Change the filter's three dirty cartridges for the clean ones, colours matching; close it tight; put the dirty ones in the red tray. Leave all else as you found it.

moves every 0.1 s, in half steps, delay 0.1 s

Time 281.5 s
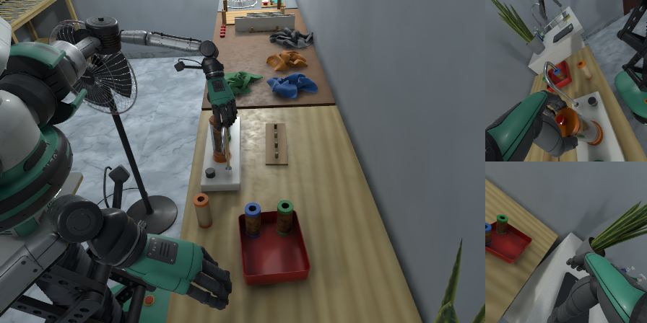C542 R473626319499600500600501500096t515488623i521606624m504606625r487607622l472604602e394596256 L475654477499600500459499591050t514485624i521420626m504421625r487428622l473426609e387594509

L499502497501404498500t503490499i500508499m500503500
L499502497502410501500t504485498i499510499m500504500e459508498
L499502497500410500500t505474495i499515498m500506499
L499502497501410498500t506462490i499522496m501510498
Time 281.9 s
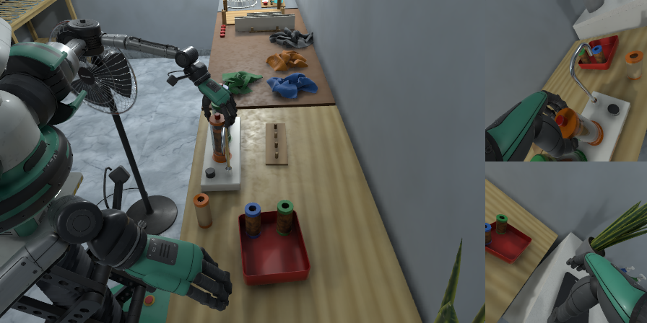C542 R473626319499600500600501500096t515488623i521606624m504606625r487607622l472604602e394596256 L475654477499600500409499542051t514487624i521420625m504421625r487428622l473426609e374595510

L499502497503408499500t506454485i499526494m501513497
L500500496503404499500t506456486
L502500496501398498500t506459487
L504500497501392498500t506463490i500523496m500511498
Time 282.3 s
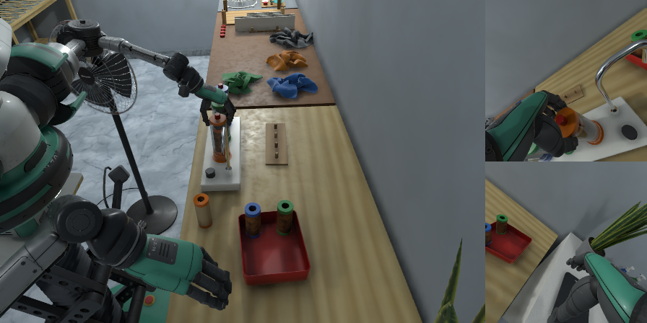C542 R473626319499600500600501500096t515488623i521606624m504606625r487607622l472604602e394596256 L475654477499600500403499477049t514485624i520420625m504421625r487428622l473426609e376595510

L503500499501386498500t505468492i500520497m500510498e609486486
L503500499503384499500t504474495i500517498m500508499
L503500499502384501500t504480497i500514498m501507499
L503500499502386501500t503483497i499512498m501505499
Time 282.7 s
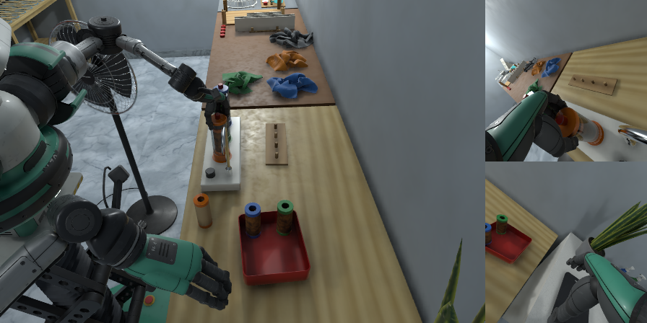C542 R473626319500600500600500500096t515488623i521606624m504606625r487607622l472604602e394596256 L475654477500600499449499414050t515486624i521420626m503421625r487428622l473426609e395593508

L504500500503386499500t503485498i499511499e593494456
L503500499503384499500t503481497i499513498m500506499
L503500499503404499500t502489499i500508499m500503499
L503500499502448501500t500499500i500501500m500501500
